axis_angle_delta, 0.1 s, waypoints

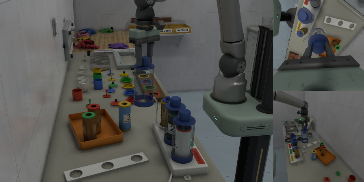R 463 157 354, 0 0 -100, 84 55 0, 41. Base. Camera 635 1209 660, -12 -92 -37, -99 13 0

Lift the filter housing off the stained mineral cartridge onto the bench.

position: 0.2 0.1 -5.6; rotation: 0.02 0.04 1.00 3.5; gripper: 3.1
base: 0.0 0.0 0.0
